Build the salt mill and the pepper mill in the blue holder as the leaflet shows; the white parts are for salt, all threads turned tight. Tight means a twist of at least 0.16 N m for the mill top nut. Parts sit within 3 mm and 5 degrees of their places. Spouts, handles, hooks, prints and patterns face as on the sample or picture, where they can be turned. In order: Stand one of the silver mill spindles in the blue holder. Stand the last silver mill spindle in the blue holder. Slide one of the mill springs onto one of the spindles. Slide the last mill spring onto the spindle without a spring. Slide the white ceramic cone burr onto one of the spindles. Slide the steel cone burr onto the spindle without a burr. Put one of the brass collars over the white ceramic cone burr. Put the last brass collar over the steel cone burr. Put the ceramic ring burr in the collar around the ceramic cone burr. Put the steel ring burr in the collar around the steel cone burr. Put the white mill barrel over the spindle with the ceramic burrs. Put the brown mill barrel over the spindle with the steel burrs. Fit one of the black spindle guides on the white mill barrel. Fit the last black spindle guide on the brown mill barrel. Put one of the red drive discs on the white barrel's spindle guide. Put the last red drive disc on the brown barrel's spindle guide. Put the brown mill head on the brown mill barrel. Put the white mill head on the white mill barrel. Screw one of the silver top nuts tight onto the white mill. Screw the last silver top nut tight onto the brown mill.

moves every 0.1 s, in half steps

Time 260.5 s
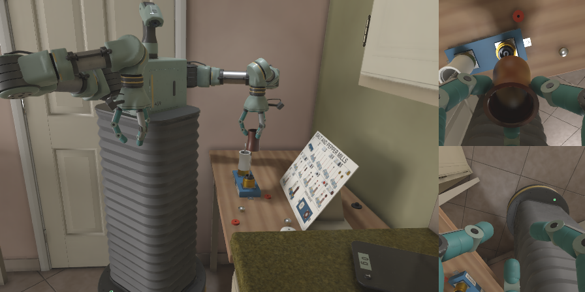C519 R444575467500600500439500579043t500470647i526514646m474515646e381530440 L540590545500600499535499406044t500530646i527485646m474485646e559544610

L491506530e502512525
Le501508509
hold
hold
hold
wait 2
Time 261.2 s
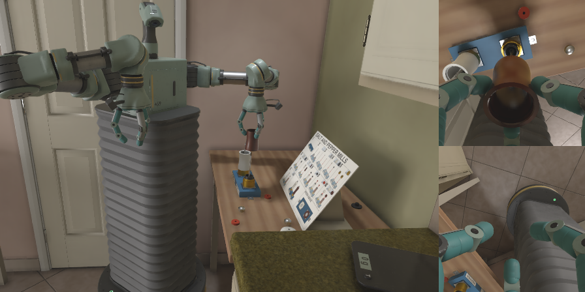C519 R444575467500600500439500579043t500470647i526514646m474515646e381531440 L539591547500600500535500406044t500530646i527485646m474485646e559545613

L499516503i481512491m518512492
L499534503
L499556503
L499568503
L499578503
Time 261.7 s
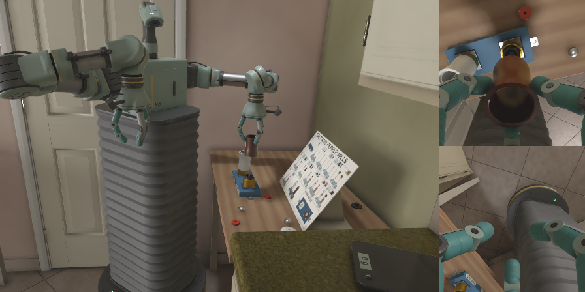C519 R444575467500600500439500579043t500470647i526514646m474515646e381531440 L539598547500600500535500406044t500530646i527485646m474485646e559550614

L499580503
L499582503
L499576503
L498564504
L498548504
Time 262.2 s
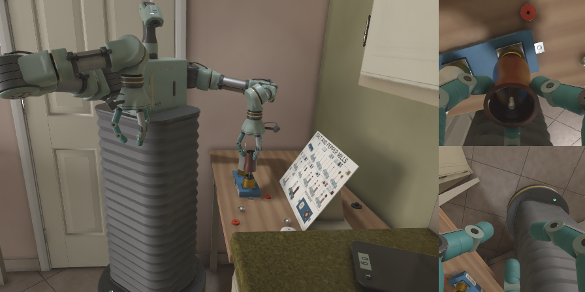C519 R444575467500600500439500579043t500470647i526514646m474515646e381531440 L539615547500600500535500406044t500530646i527485646m474485646e558560615

L498528504
L499514503
hold
hold
hold
hold
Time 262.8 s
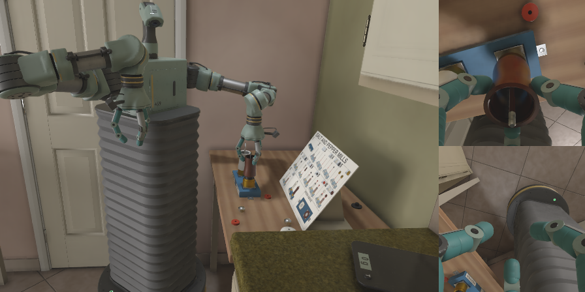C519 R444575467500600500439500579043t500470647i526514646m474515646e381531440 L539619547500600500535500406044t500530646i527485646m474485646e557563615

L498502501
L498506501
L498510501
L499510503
L499510503
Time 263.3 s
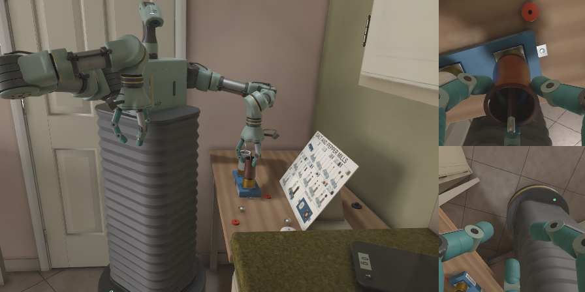C519 R444575467500600500439500579043t500470647i526514646m474515646e381531440 L539621547500600500535500406044t500530646i527485646m474485646e557564615

L499510503
L499512503
L499512503
L499512503
L499510503
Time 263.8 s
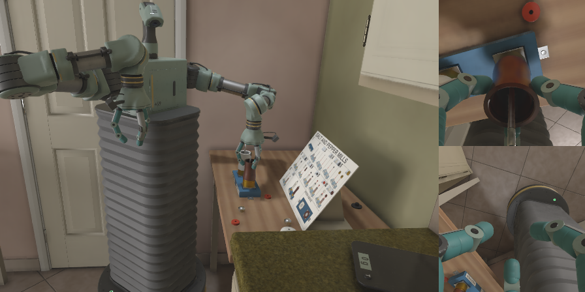C519 R444575467500600500439500579043t500470647i526514646m474515646e381531440 L539623547500600500535500406044t500530646i527485646m474485646e557565615

L499510503
L498510501
hold
hold
L499502503
hold
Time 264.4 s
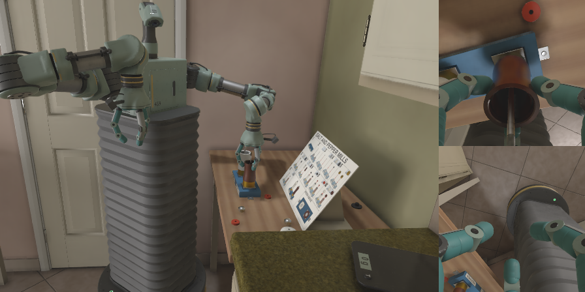C519 R444575467500600500439500579043t500470647i526514646m474515646e381531440 L539625547500600500535500406044t500530646i526485645m474485646e556566615

hold
L499498503i482513492m518511493
hold
hold
hold
L499498503
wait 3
Lt500489497i487509495m513508496
Lt500497499i496503499m504502499
Lt500501500i501500500m499500500
Lt500502500i502499500m498499500
Lt500503500i503499500m497498500
Lt500504500i503498500m496498500
Lt500506500i505497500m495497500
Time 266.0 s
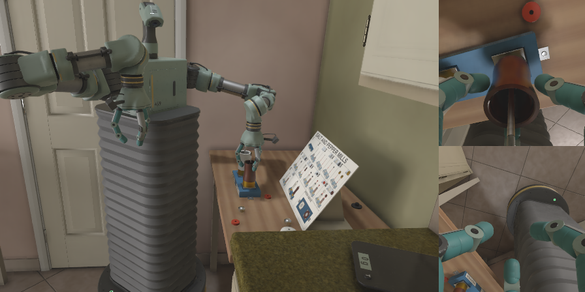C519 R444575467500600500439500579043t500470647i526514646m474515646e381531440 L539625547500600500535500406054t500535646i530483646m470483646e556566615

Lm496497500
hold
hold
L499492503
L499472503
L499444503
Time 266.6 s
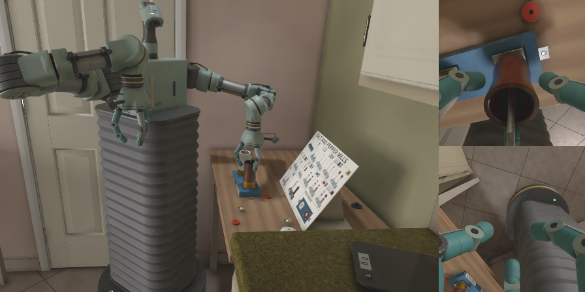C519 R444575467500600500439500579043t500470647i526514646m474515646e381531440 L539624547500600500535500406062t500539646i534481646m466481646e556565615

L498408504
L498382504
L498368504
L499372503
L499392503
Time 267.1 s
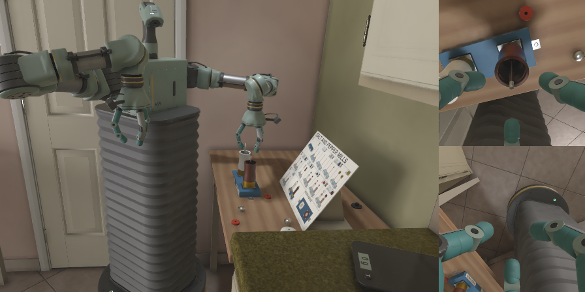C519 R444575467500600500439500579043t500470647i526514646m474515646e381531440 L539605547500600500535500406062t500539646i534481646m466480646e558551614

L498420501
L498452501
L499476503
hold
hold
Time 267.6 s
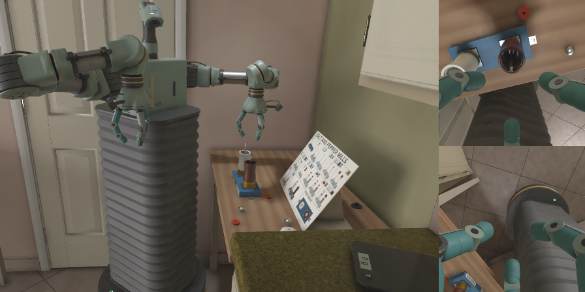C519 R444575467500600500439500579043t500470647i526514646m474515646e381531440 L539592547500600500535500406062t500539646i534481646m466480646e559544613

hold
L498498504
hold
B501499496
B505498484
B510496468
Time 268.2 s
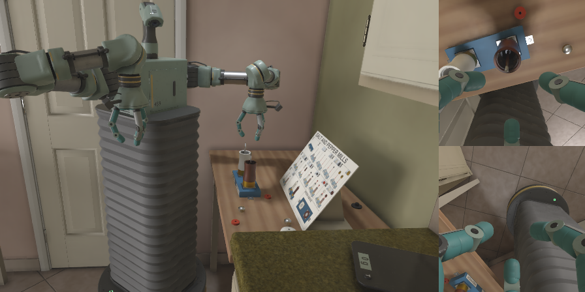C519 R441575466500600499441500581043t500470647i526514646m474515646e379530440 L539592543500600500532500405062t500539646i534481646m466480646e560544610

B515494453
B519491441
B521490432
B522489428
B522490428
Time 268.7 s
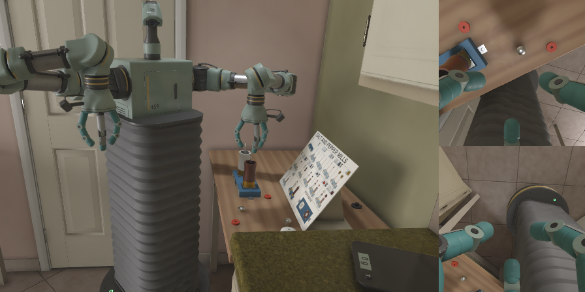C519 R421575454500600500462500592043t500470647i526514646m474515646e356530444 L534592507500600500510500400062t500539646i534481646m466480646e569544572

B521490432
B518491440
B514493452
B510496466
B506498482
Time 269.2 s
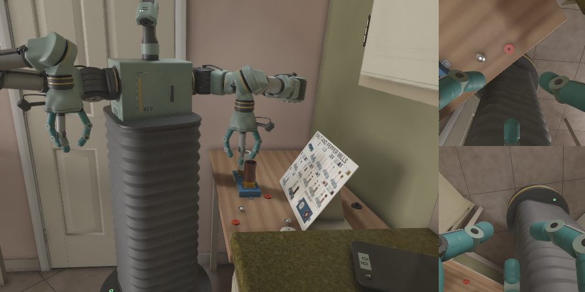C519 R403575450500600500479500598043t500470647i526514646m474515646e335531453 L523592482500600500492500400062t500539646i534481646m466480646e570544536

B504500490
B506503484
B512507469
B518510453
R504500495 B524513441
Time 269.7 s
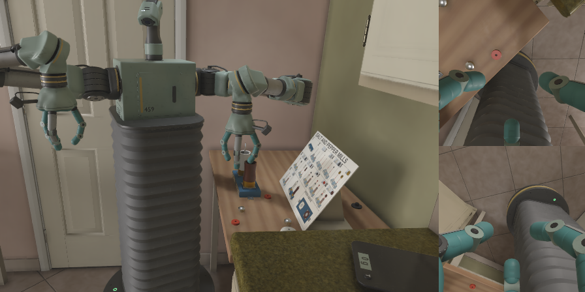C519 R397575452500600500489500599043t500470647i526514646m474515646e331530459 L520592471500600500481500402062t500539646i534481646m466480646e572544520

B527514432
B529514428
B529514428
B527513433
B523512441
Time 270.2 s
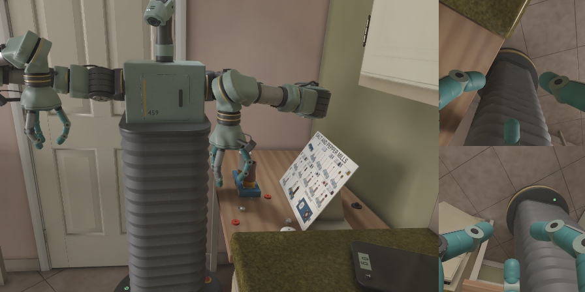C519 R386575454500600500515500599043t500470647i526514646m474515646e323531479 L509592442500600500457500410062t500539646i534481646m466480646e571544478

B518509453
B513507467
B506503483
hold
hold
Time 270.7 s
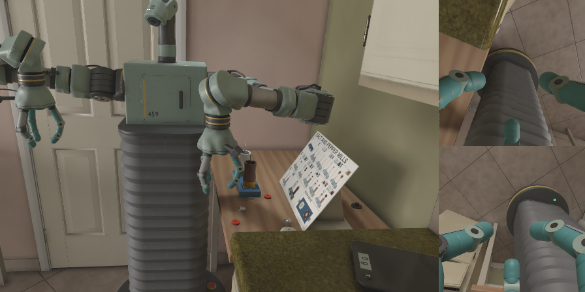C519 R382575456500600500523500597043t500470647i526514646m474515646e320531488 L504592434500600500450500414062t500539646i534481646m466480646e568544460

hold
hold
hold
hold
hold
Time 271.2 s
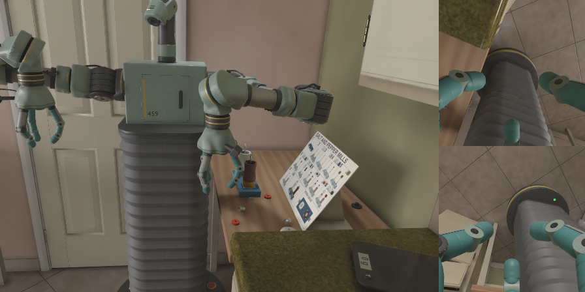C519 R382575456500600500523500597043t500470647i526514646m474515646e321530488 L504592434500600500450500414062t500539646i534481646m466480646e567544461

hold
L525504505t500499500i499500500m501501500
L554512504t500491500i492504500m508505500
L592522503t500489500i490505500m510506500
L618526502500502500500t500489500i490505500m510506500
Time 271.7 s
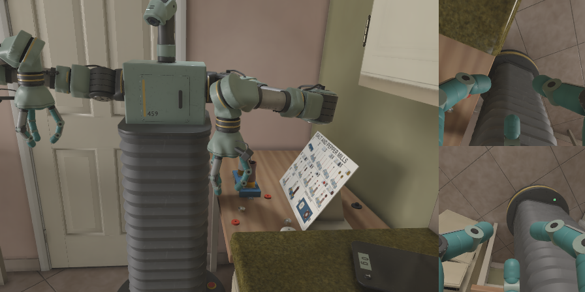C519 R381575456500600500523500597043t500470647i526514646m474515646e321530488 L512594434500600500450500414045t500530646i527485646m473485647e573545465

L635528502502504499500t500489500i491505500m510506500
L640528504502506499500t500495500i496502500m504502500
L642526505502508499500t500496499i494503499m506503498
L642524505501510497500t500498500i498501500m503501500
L640524506501510497500t500496500i497502500m503502500
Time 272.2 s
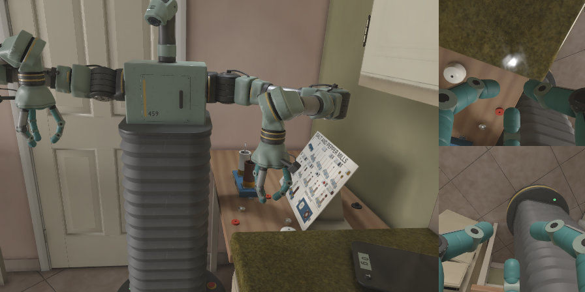C519 R382575457500600500523500597043t500470647i526514646m474515646e321531488 L541600434501600501445501416027t500522646i519489646m482489646e588546482

L640524506501512497500t500497501i498502501m502501501
L641524508502512499500t500495498i493504497m507504497
R501498502 L640522511502514499500t500499500i498501500m501501500
L640522514502514499500
L639522516501516497500i502499502
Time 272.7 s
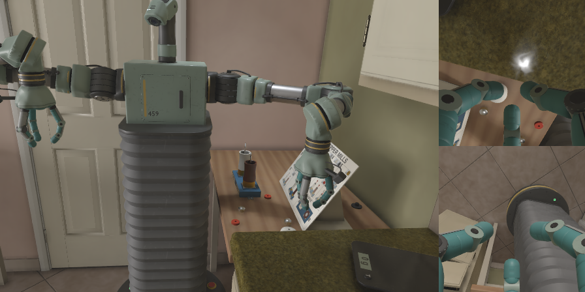C519 R382575456500600500523500597043t500470647i526514646m474515646e321530488 L569605436501600502438503422021t500519646i516491646m484491646e596546498

L639522519501518497500t500501501
L638522522501518497500
L637524527501520497500
L636524533502520496500
L634526540501522497500
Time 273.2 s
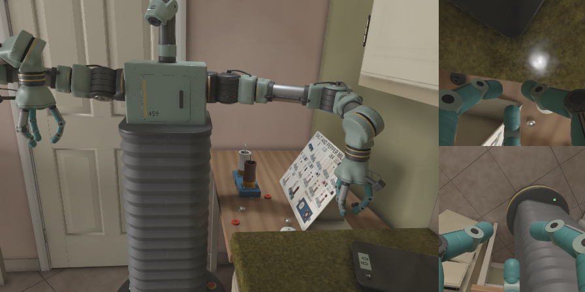C519 R382575456500600500523500597043t500470647i526514646m474515646e321530488 L598611440503600503428504430022t500519647i517490647m484491646e600547508

L631526546501524497500
L625528555501526497500
L622530565501528497500
L613532578501528497500
L605534586500528500500
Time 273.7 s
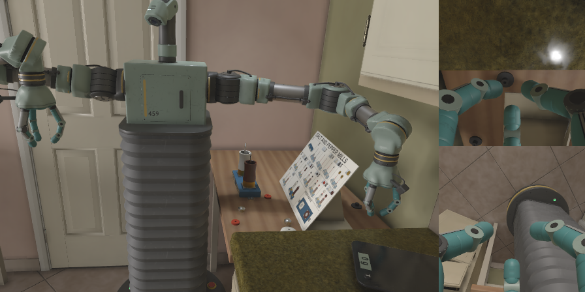C519 R382575456500600500523500597043t500470647i526514646m474515646e321530488 L623617453504600503417505445022t500519647i517490647m484491646e602548517

L594534598500528500500
L582536609500528500500
L567538619499528498500
L554538625499526498500
L542538629500526500500
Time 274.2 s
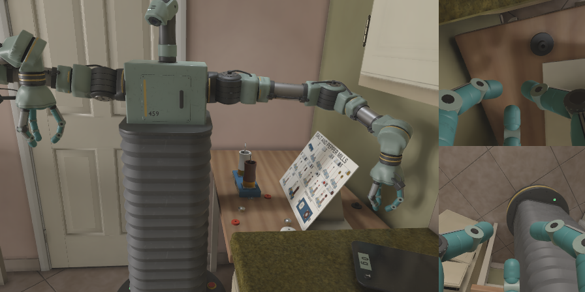C519 R382575457500600500523500597043t500470647i526514646m474515646e321530488 L638626475505600502408505462022t500519647i517490647m484491646e603548532

L532538633500524500500
L524538634500522500500
L518538636498520501500e490486589
L513538636498518501500e487488584
L510542636500518500500e485492578
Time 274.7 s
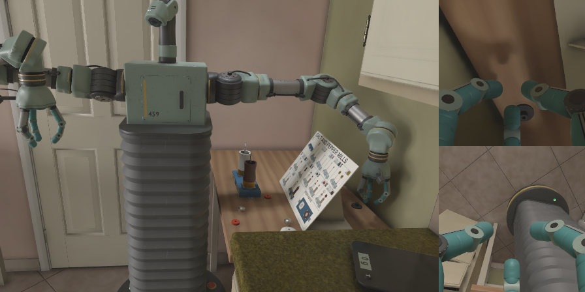C519 R382575457500600500523500597043t500470647i526514646m474515646e321531488 L643634502505600501403505476022t500519647i517490647m484491646e602545550

L508544632500516500500e486494568
L507548624500514500500e487498555
L506548598500512500500e490504538
L504544570
L503528539
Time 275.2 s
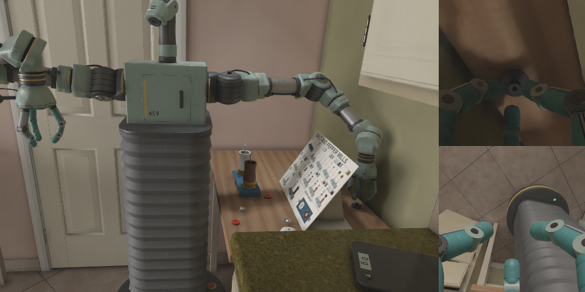C519 R382575457500600500523500597043t500470647i526514646m474515646e321530488 L645644523505600500401505485022t500519647i517490647m484491646e599545561

hold
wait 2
L498498501
hold
hold
L497508499
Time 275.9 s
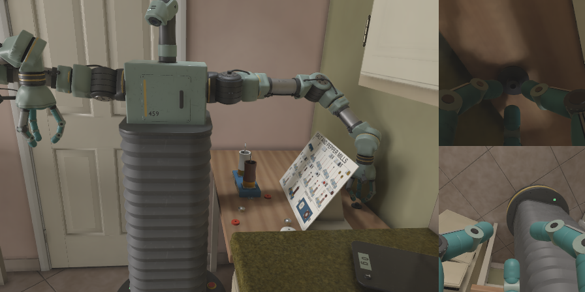C519 R382575457500600500523500597043t500470647i526514646m474515646e321530488 L645646524505600501401505485022t500519647i517490647m484491646e599545561

L496520498
L496530498
L497530499
L498520501
hold
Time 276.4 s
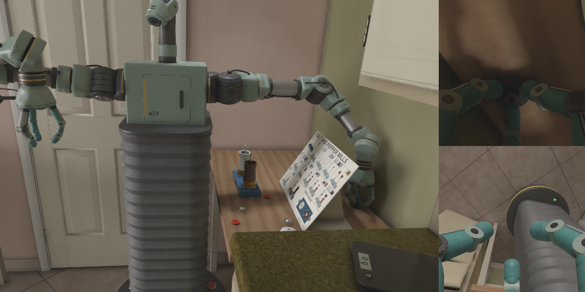C519 R382575456500600500523500597043t500470647i526514646m474515646e321530488 L645651524505600501401505485022t500519647i517490647m484491646e600547558

hold
hold
Lt500495500i496502500m503502500
Lm504502500
Lt500494500i496503500
Lt500500499i496503500m499500500
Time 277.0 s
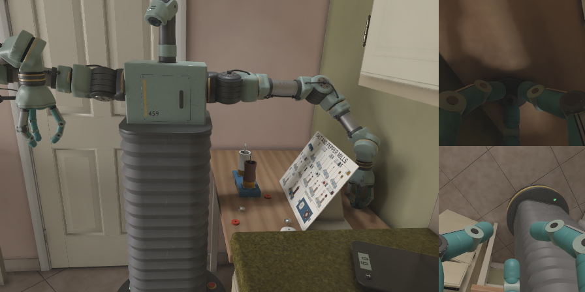C519 R382575456500600500523500597043t500470647i526514646m474515646e321530488 L645651524505600501401505485016t500516647i513492647m486491647e600547557

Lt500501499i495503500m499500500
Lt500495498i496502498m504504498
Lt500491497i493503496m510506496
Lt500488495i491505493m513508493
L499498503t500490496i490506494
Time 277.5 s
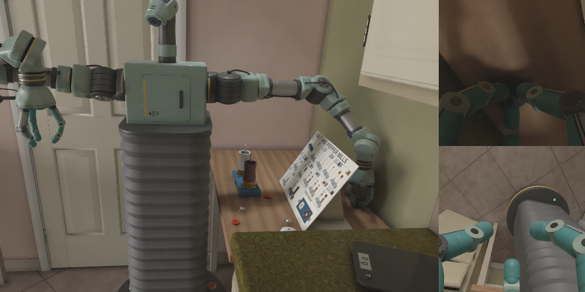C519 R382575456500600500523500597043t500470647i526514646m474515646e321530488 L645651524505600501401505485011t500512646i511495646m486492646e600547557

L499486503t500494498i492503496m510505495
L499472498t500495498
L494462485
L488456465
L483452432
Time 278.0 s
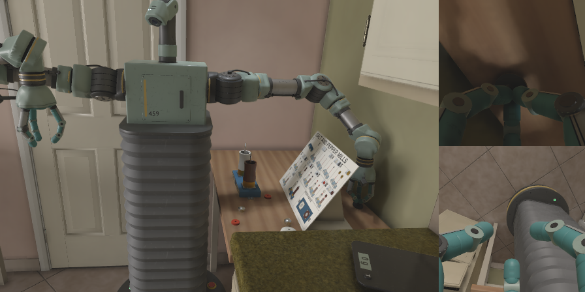C519 R382575457500600500523500597043t500470647i526514646m474515646e321530488 L644648522505600501401505485002t500509644i507496644m491495644e600545559

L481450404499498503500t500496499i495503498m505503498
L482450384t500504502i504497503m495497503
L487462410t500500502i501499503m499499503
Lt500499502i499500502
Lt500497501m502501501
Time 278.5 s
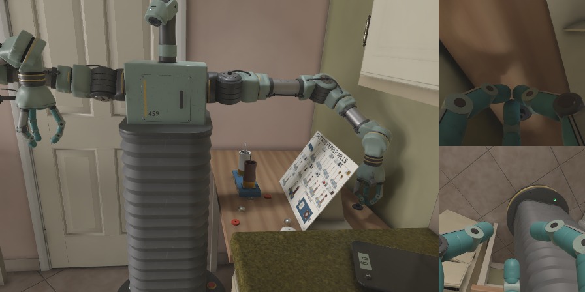C519 R382575456500600500523500597043t500470647i526514646m474515646e321530488 L642639503504600501401504484003t500509646i508495647m491495646e601545552

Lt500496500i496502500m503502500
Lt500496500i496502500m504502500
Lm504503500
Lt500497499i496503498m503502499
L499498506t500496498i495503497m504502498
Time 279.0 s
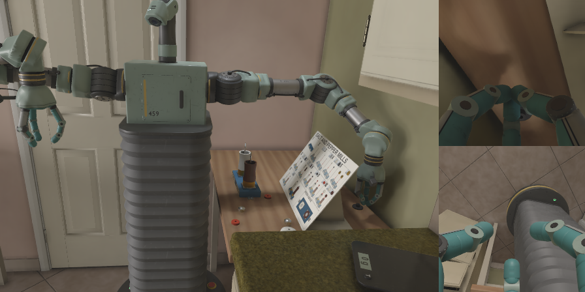C519 R382575457500600500523500597043t500470647i526514646m474515646e321530488 L641638503504600500401504484000t500507648i507496648m493496648e601545551

L502500521t500501498i500501498m500500498
L505504540t500508499i507497499m494497499
L509508559t500512499i510495499m491495499
L512514571501502497500
L512518579
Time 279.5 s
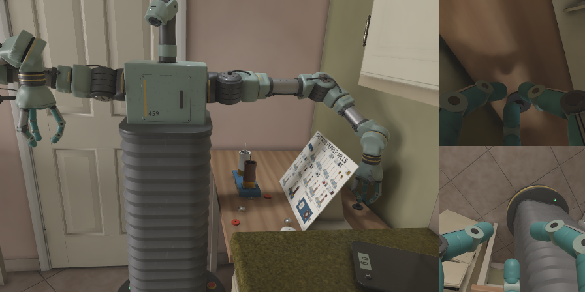C519 R382575457500600500523500597043t500470647i526514646m474515646e321531488 L643640511504600501401504484017t500517646i514492646m486492646e601544555

L511524573501502497500
L509526556i501499500
L506524537
L504514519
hold
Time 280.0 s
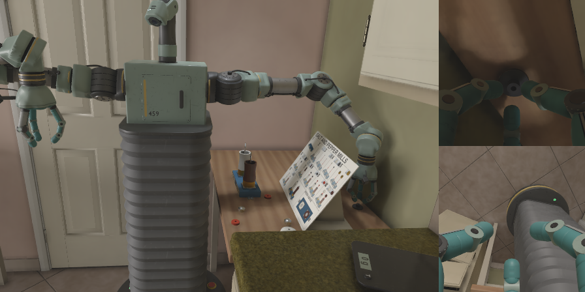C519 R382575456500600500523500597043t500470647i526514646m474515646e321530488 L645645522505600501401505485022t500519646i516490647m484491646e600544558

hold
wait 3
L496496501
hold
hold
hold
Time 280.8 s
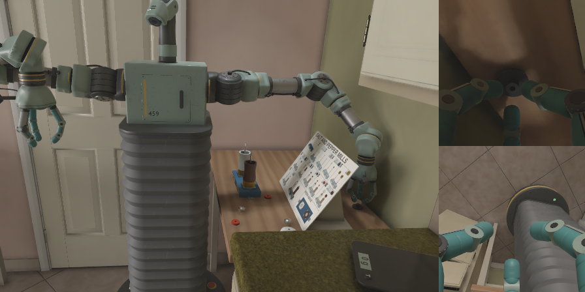C519 R382575456500600500523500597043t500470647i526514646m474515646e321530488 L645645522505600501401505485022t500519646i517490647m484491646e600544558

L498508504
L499522506499500498500
L499530506e505514487
L498530504e504516485
Re501504497 L499520503e503514491
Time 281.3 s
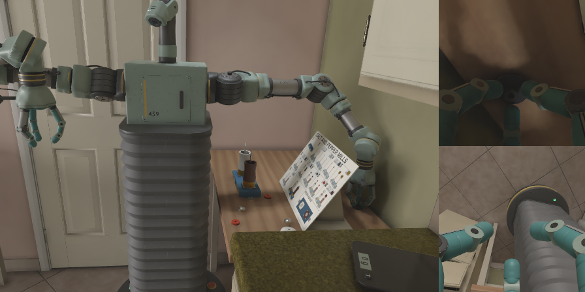C519 R382575456500600500523500597043t500470647i526514646m474515646e321531488 L645650522505600500401505485022t500519646i517490647m484491646e600545556

hold
hold
hold
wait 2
Lt500496500i497502500m503502500
Li496502500
